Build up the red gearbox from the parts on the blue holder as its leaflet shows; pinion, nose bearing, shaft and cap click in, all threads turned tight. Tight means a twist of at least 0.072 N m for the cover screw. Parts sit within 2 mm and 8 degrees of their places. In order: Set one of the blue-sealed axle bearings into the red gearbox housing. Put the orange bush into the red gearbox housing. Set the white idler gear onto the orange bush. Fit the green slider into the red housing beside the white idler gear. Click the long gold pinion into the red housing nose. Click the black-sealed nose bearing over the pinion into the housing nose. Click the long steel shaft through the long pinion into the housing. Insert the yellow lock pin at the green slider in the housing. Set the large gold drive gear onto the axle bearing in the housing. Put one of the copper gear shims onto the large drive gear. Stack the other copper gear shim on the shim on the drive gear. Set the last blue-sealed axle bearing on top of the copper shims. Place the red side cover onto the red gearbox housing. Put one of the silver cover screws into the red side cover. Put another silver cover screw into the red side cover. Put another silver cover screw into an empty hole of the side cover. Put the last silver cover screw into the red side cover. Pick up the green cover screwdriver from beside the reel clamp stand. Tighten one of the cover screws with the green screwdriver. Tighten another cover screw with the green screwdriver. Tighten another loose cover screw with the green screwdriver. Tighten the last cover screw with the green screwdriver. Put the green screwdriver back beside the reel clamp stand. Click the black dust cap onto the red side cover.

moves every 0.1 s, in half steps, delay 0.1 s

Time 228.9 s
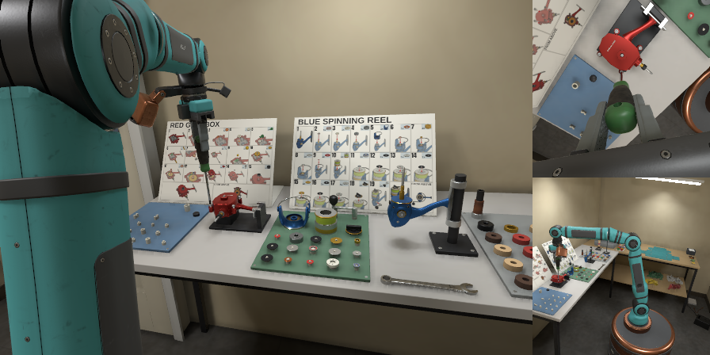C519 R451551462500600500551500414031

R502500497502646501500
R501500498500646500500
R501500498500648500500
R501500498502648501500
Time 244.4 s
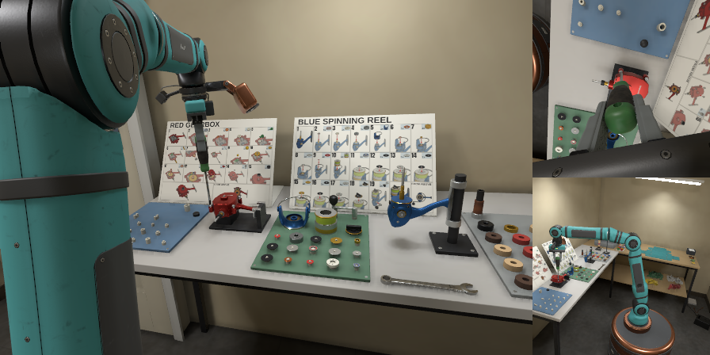C519 R451551462500600500471500596031

R501496498502354501500
R501496498502354501500
R502496497502354501500
R501496496500356500500
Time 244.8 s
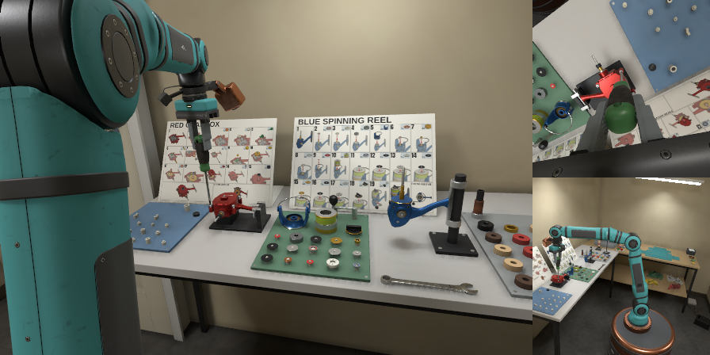C519 R451551462500600500411500545031

R501498496500356500500
R501498498500354500500
R501498498500354500500
R501496498500354500500
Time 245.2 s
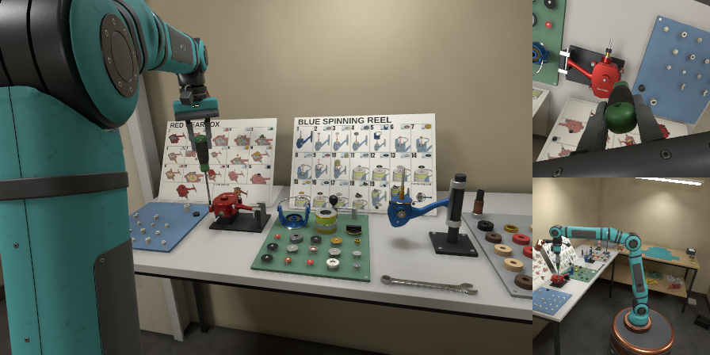C519 R451551462500600500406501467031

R501496498500354500500
R502496497500354500500
R502496497500354500500
R501498498500356500500
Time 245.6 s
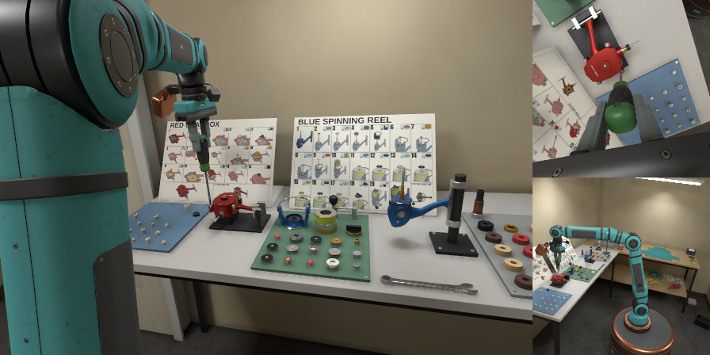C519 R451551462501600501459501409031

R501498498498356499500
R501498498498356499500
R501498498498358499500
R501500498500390500500
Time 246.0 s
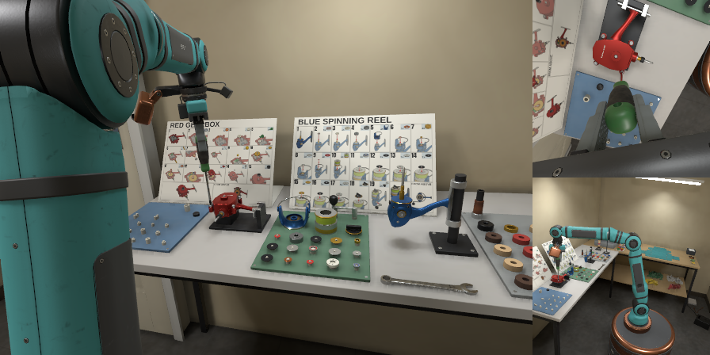C519 R451551462500600501536500407031

R500504497500436500500
R501504498500506500500
R501502498500570500500
R501500498502614501500
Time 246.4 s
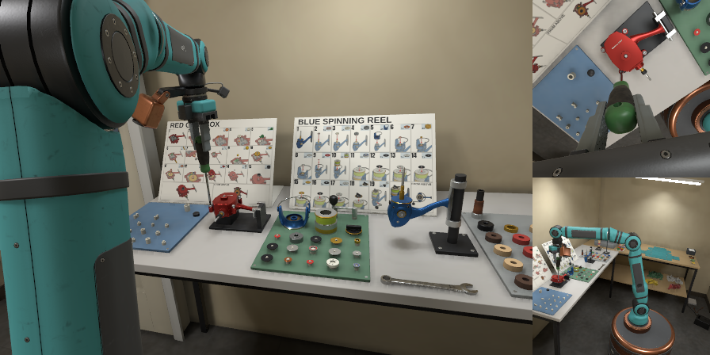C519 R451551462500600500572500431031

R501500498502636501500
R502500497502644501500
R501500498502646501500
R500500497502646501500
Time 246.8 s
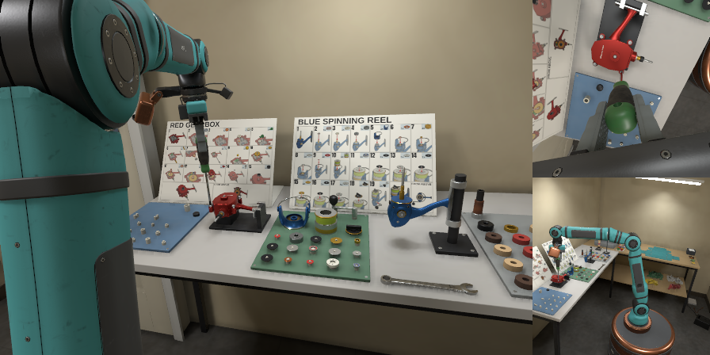C519 R451552462500600500515500401031

R500500497502646501500
R500500497502648501500
R500500497502648501500
R500500497502648501500
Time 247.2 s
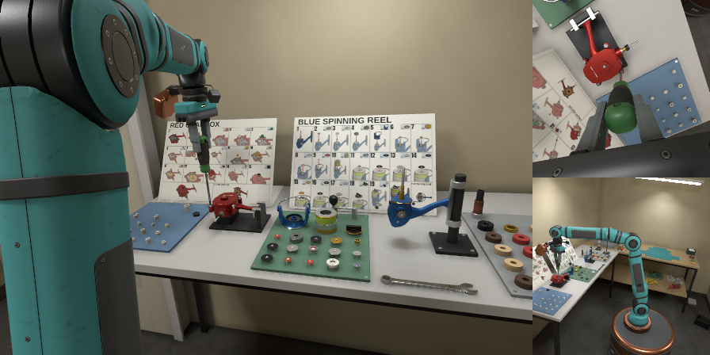C519 R451552462500600500439500420031

R500500497502648501500
R500500497502648501500
R500500497502648501500
R500500497502648501500
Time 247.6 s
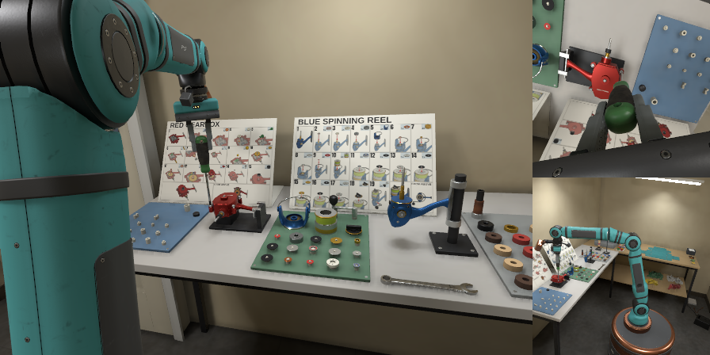C519 R452552462500600500401500489031

R500500497502646501500
R498500499500646500500
R500500500500648500500
R500500500500648500500
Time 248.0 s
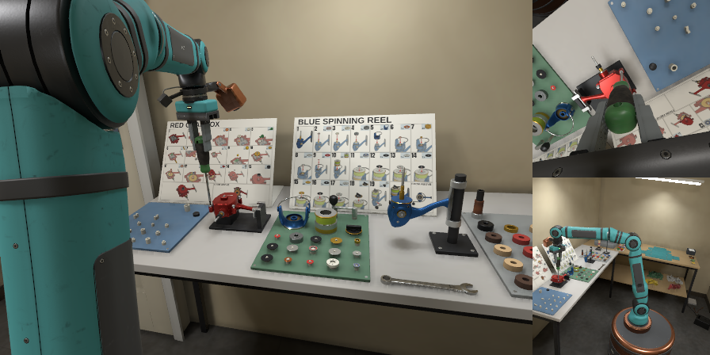C519 R452552462500600500423500564031

R501500498502648501500
R500500497502648501500
R501500498502648501500
R500500500502648501500
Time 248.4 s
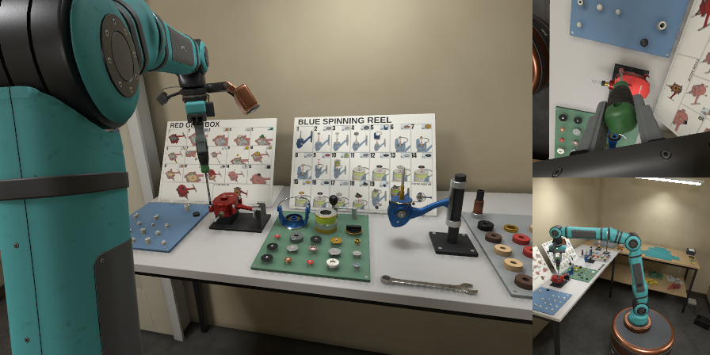C519 R451552462500600500493500600031

R500500500502646501500
R500500500502620501500
R501500498502576501500
hold
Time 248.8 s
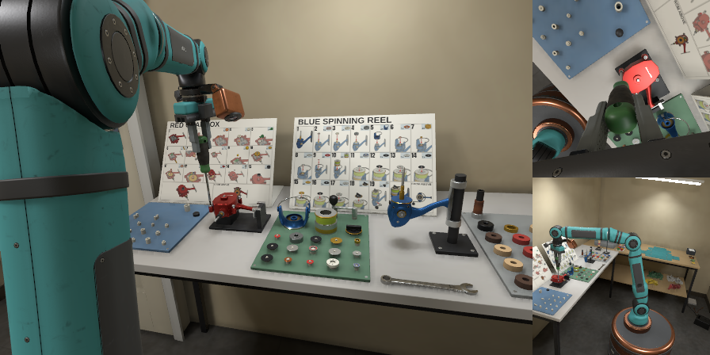C519 R451552462500600500565500576031

R501500498
hold
hold
hold
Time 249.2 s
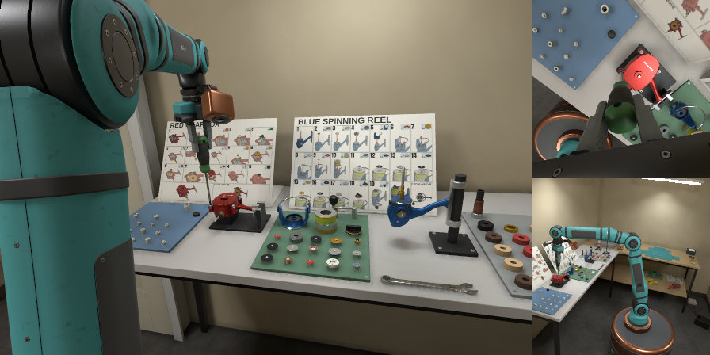C519 R451552462500600500575500566031

R501496498
R501492498503494500500
R500492497503458500500
R500492497501414498500
R500494497501380498500
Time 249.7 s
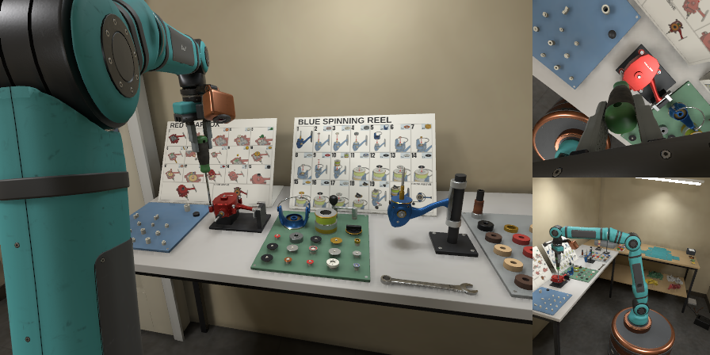C519 R451551462500600500572500570031

R501496498500364500500
R501496498500358500500
R501496498500354500500
R502496497501354498500
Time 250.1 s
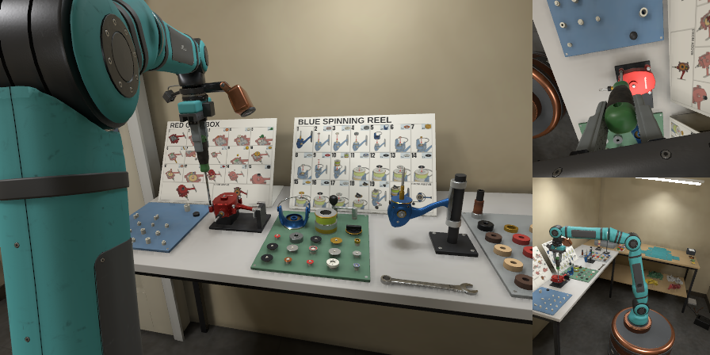C519 R451551462500600500511500599031

R501496496503354500500
R501496496502354501500
R502496497500354500500
R501498498500354500500
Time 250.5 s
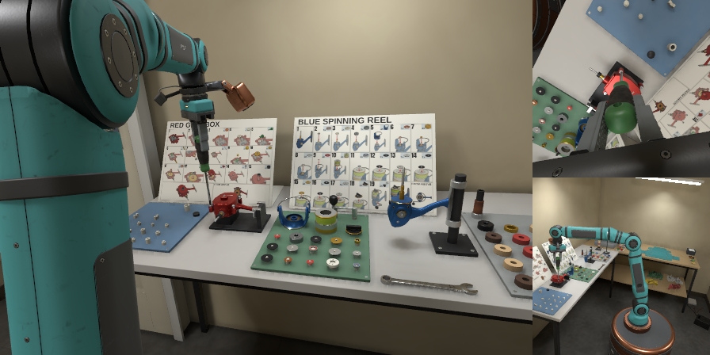C519 R451551462500600500435500576031

R501498498500356500500
R501496498500356500500
R502496497500354500500
R502496497500354500500
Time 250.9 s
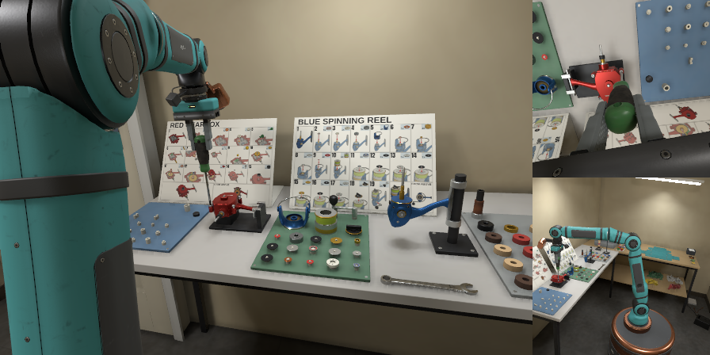C519 R451551462501600500400501507031

R502496497500354500500
R501496498500354500500
R501498498499354502500
R501498498499354502500
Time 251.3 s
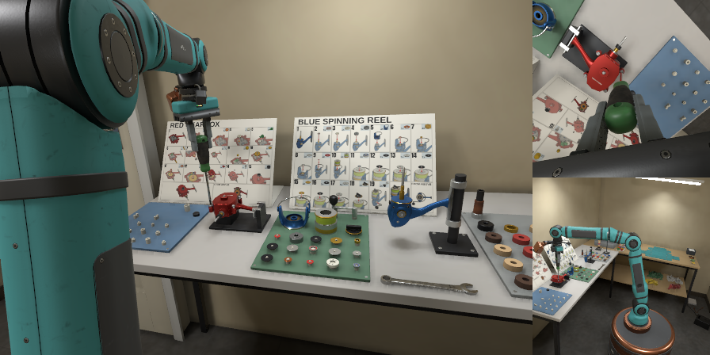C519 R451551462501600501426501432031

R501498498499356502500
R501496498500356500500
R501496498500354500500
R500496497500354500500
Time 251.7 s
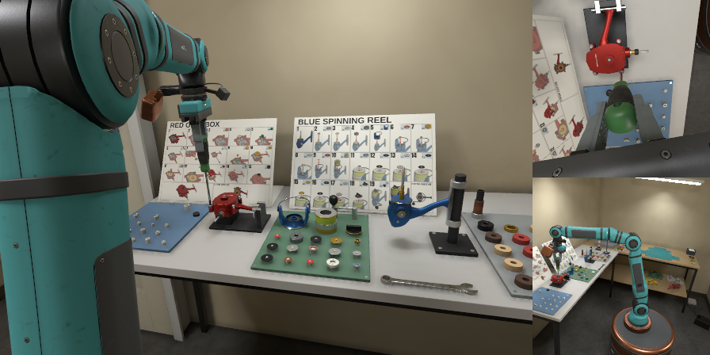C519 R451551462500600501497501400031

R500498497500358500500
R500500497500390500500
R502504497498438499500
R501504498500506500500
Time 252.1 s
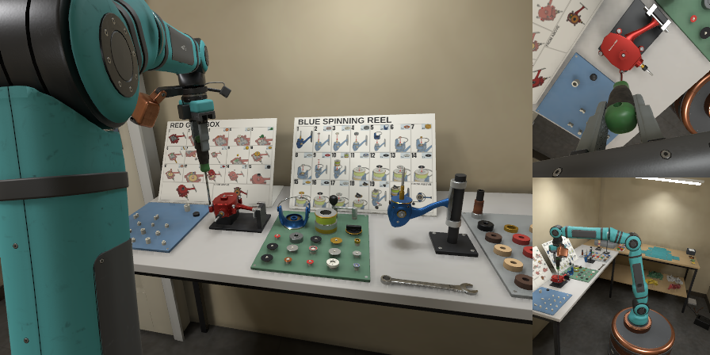C519 R451551462500600501567501426031

R501504498500570500500
R501500498502614501500
R501500498502636501500
R501500498502644501500
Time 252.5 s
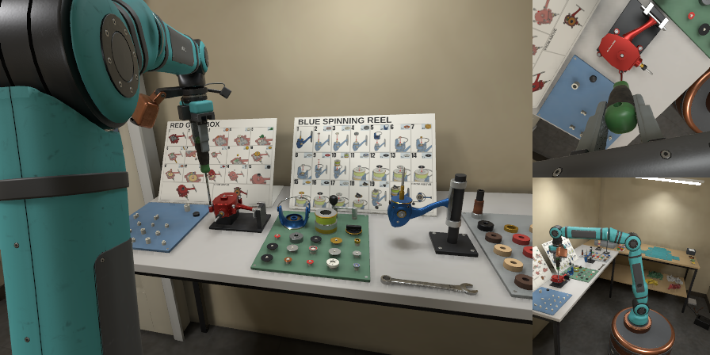C519 R451552462500600500551500414031

R501500498502646501500
R500500497502646501500
R501500496502648501500
R501500496502648501500
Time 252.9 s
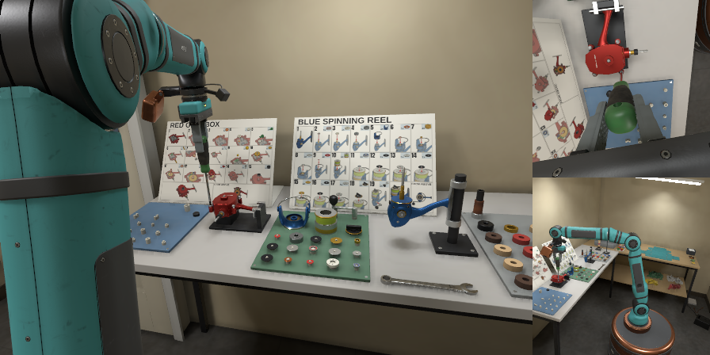C519 R451552462500600500475500403031

R500500497502648501500
R500500497502648501500
R500500497502648501500
R500500497502648501500
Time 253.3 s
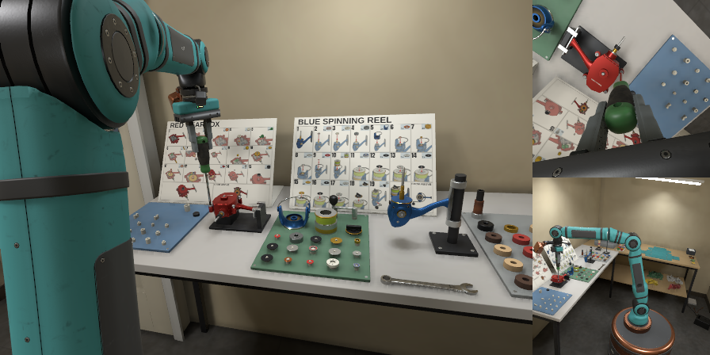C519 R451552462500600500413500451031

R501500498502648501500
R501500498502648501500
R498500499502648501500
R498500499500646500500
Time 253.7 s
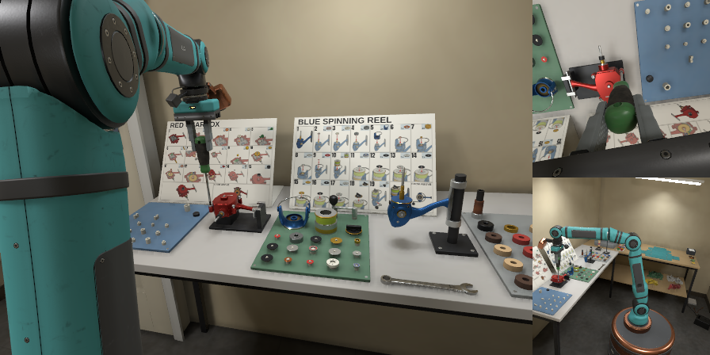C519 R452552462500600500404500529031

R498500499500646500500
R500500500502648501500
R501500498502648501500
R501500498502648501500
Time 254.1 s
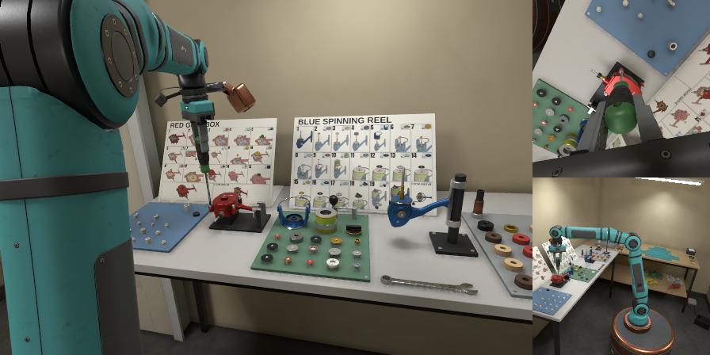C519 R451552462500600500454500589031

R501500498502648501500
R500500500502648501500
R500500500502648501500
R500500500502620501500
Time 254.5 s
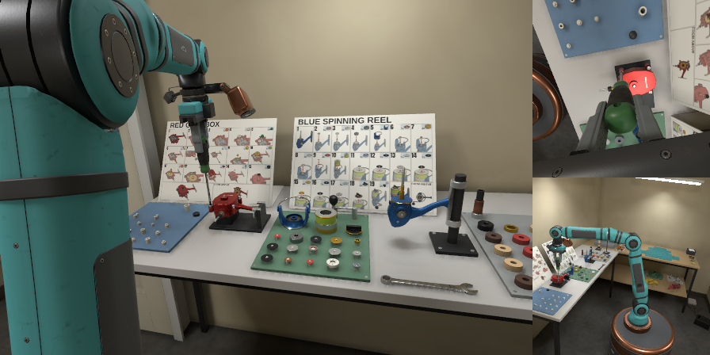C519 R451552462500600500532500595031

R501500498502576501500
hold
hold
hold
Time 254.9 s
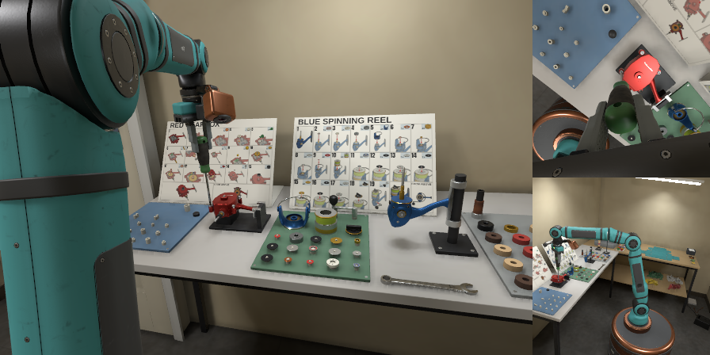C519 R451552462500600500574500567031

hold
hold
R501496498
R501492498501494498500
R501492498501458498500
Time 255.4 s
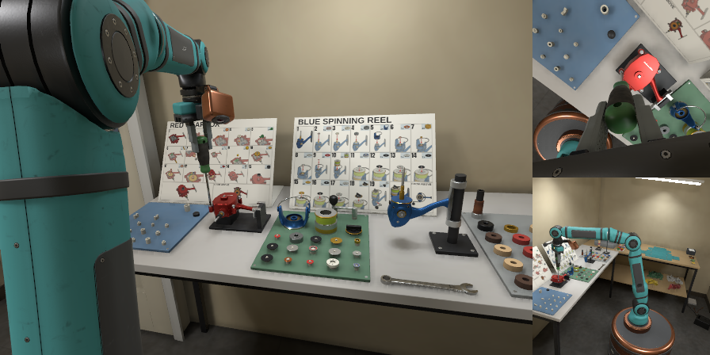C519 R451552462500600500576500565031

R500492497501414498500
R500494497501380498500
R500496497500362500500
R501496498500358500500
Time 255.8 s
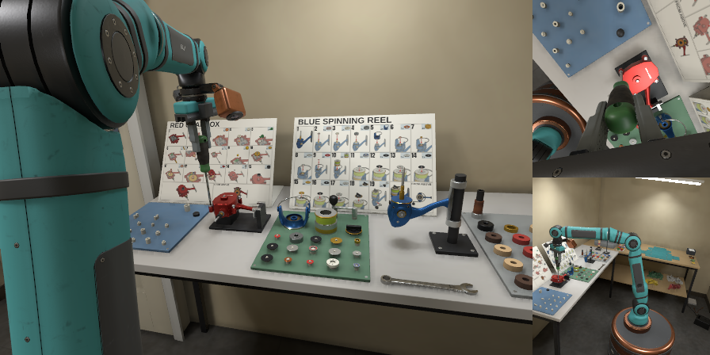C519 R451551462500600500547500588031

R501496498500356500500
R502496497502354501500
R502496497502354501500
R502496497502354501500
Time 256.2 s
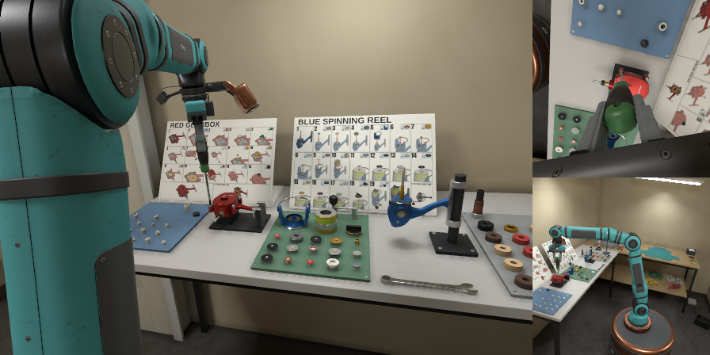C519 R451551462500600500471500596031

R502496497501354498500
R500498497501354498500
R500498497500354500500
R501496498500356500500
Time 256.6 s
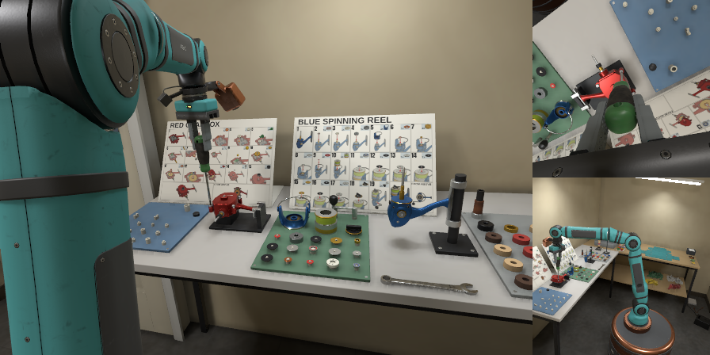C519 R451551462501600500411501545031

R502496497500356500500
R502496497500356500500
R502496497500354500500
R501498498499354502500
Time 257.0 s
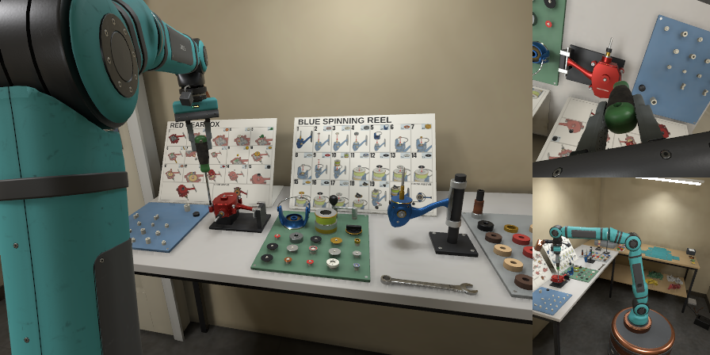C519 R451551462501600501406501467031

R501498498499354502500
R501498498499354502500
R501496498500354500500
R501496498500354500500
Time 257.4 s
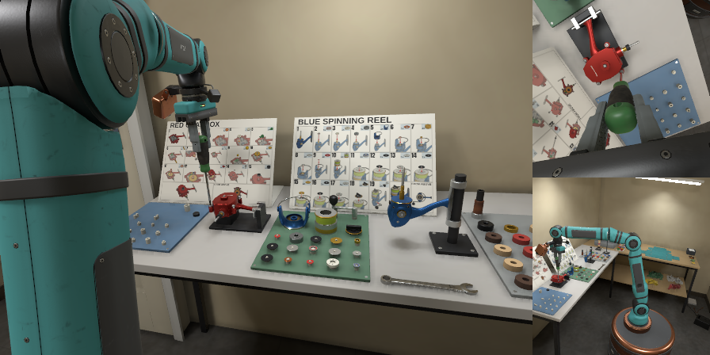C519 R451551462500600500459501409031

R501496498500354500500
R501498498498354499500
R501498498498358499500
R501500498498392499500
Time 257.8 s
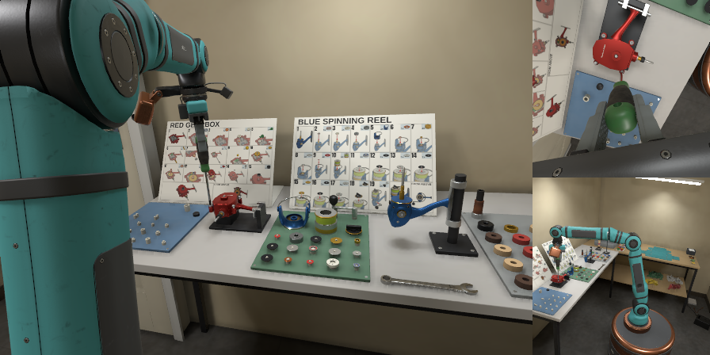C519 R451551462500600501537501407031

R501504498500438500500
R502504497500508500500
R502502497503570500500
R501500496503614500500
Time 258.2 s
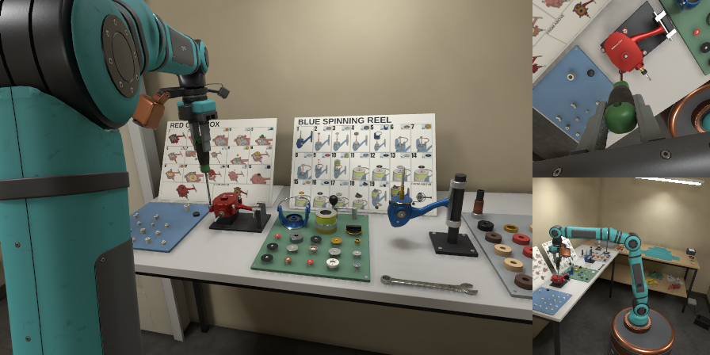C519 R451552462500600500572500431031

R500500497502636501500
R501500498502646501500
R501500498502648501500
R501500498502650501500
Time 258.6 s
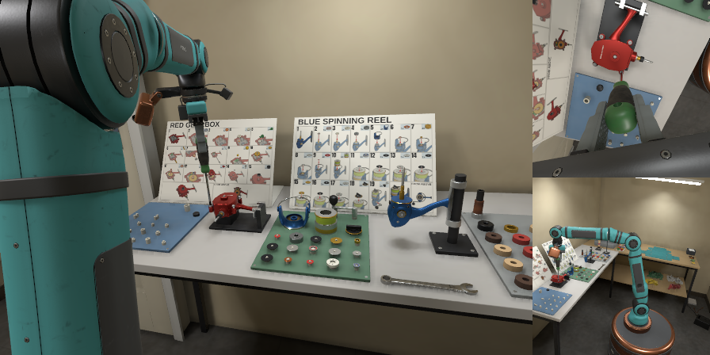C519 R451552462500600500514500401031

R500500497502650501500
R500500497502650501500
R500500497502650501500
R500500497502650501500
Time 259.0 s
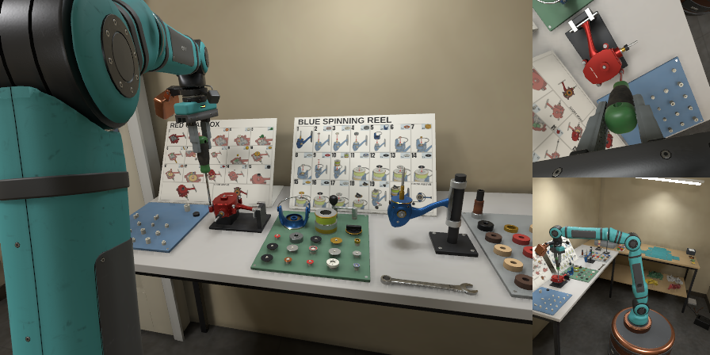C519 R451552462500600500438500422031

R500500497502650501500
R500500497502650501500
R500500497502648501500
R500500497502648501500
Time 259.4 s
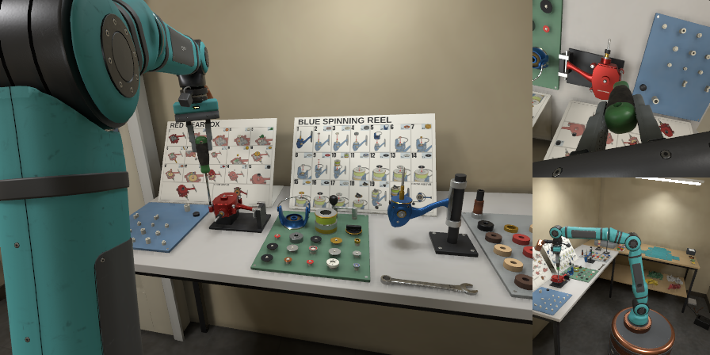C519 R451552462500600500400500492031

R500500497502650501500
R498500499502650501500
R500500500500650500500
R500500500500650500500
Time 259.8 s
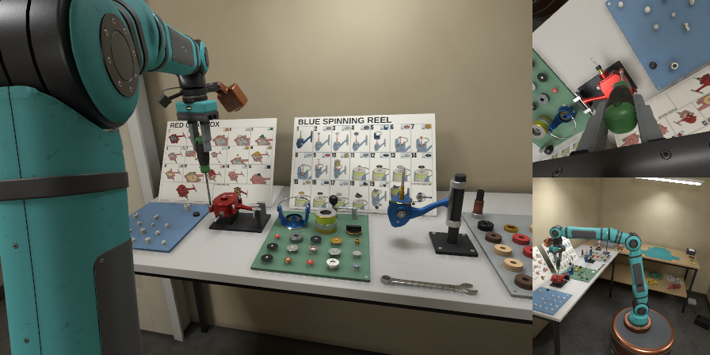C519 R451552462500600500426500567031

R500500500502650501500
R501500498502650501500
R501500498502650501500
R501500498502648501500
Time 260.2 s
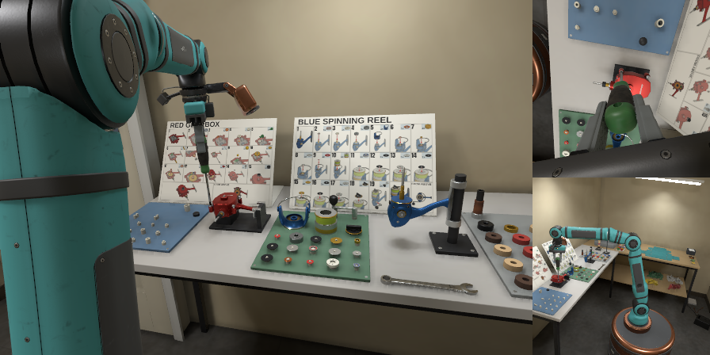C519 R451552462500600500498500600031

R500500500503628500500
R500500500501598498500
R501500498500564500500
hold
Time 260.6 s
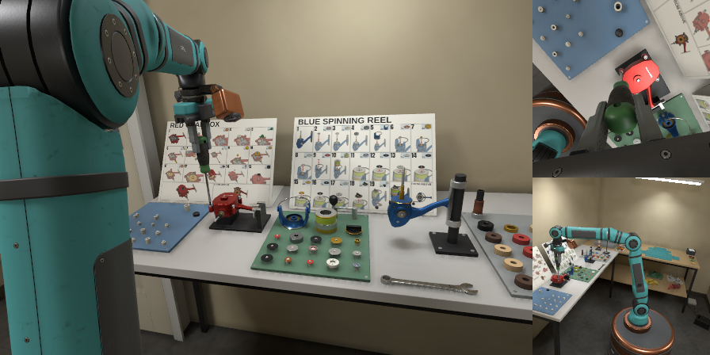C519 R451552462500600500564500577031

R501500498502518501500
hold
hold
hold
